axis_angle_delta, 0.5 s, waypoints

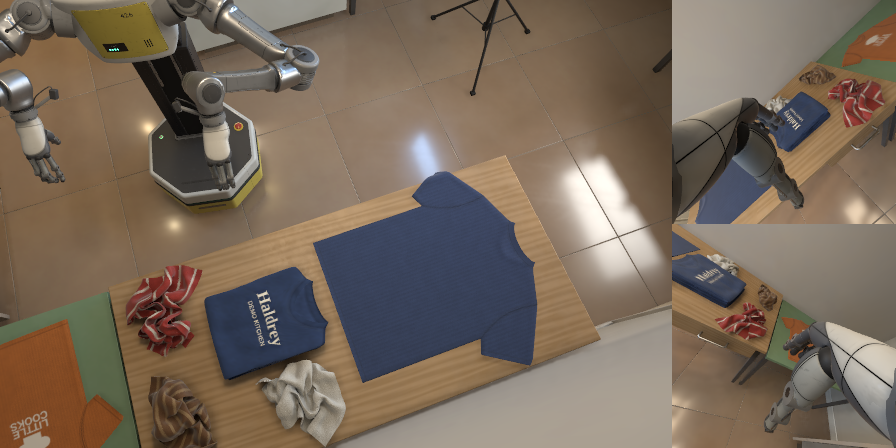R 510 -211 1173, 0 0 -100, 100 0 0, 104, tips 9 -10 133, 25 112 135, 7 113 135, -11 113 131. L 622 256 1207, 0 0 -100, -100 0 0, 104, tips 9 10 133, 25 -112 135, 6 -113 135, -11 -113 131. Base. Camera 1272 477 2459, -33 5 -94, 15 99 0

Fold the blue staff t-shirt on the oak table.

right position: 0.0 0.1 0.0; rotation: -0.97 0.25 -0.07 0.2
left position: 0.0 0.1 0.0; rotation: -0.95 0.31 0.00 0.2
base: 2.5 5.7 0.8
